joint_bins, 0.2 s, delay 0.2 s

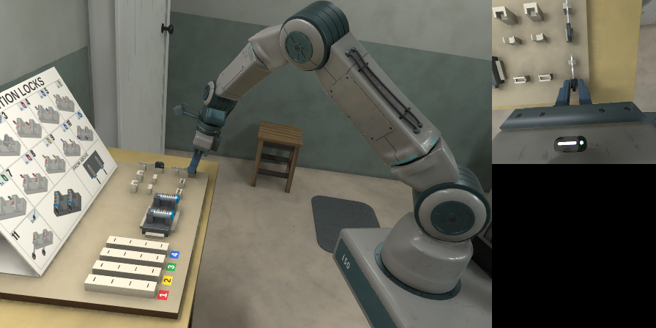R joints 31 48 -28 91 46 42 -71, 475 -446 873, 23 -5 -97, -21 -98 0, 15. Torso joints 520. Base. Camera 572 464 1390, -23 -85 -47, -97 19 14

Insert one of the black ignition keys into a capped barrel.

128 127 127 128 127 129 129 0 128 128 128 128
